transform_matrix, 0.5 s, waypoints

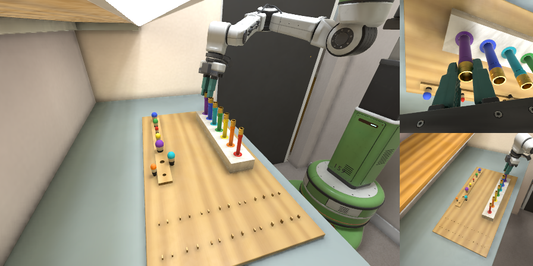R 799 -151 1058, 22 12 -97, -50 87 0, 21. Camera 1030 531 1293, -24 -83 -51, -96 28 1
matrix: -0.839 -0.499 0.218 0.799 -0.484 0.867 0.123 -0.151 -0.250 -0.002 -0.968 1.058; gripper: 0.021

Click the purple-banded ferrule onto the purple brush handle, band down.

matrix: -0.839 -0.499 0.218 0.799 -0.483 0.867 0.123 -0.151 -0.251 -0.002 -0.968 1.052; gripper: 0.036
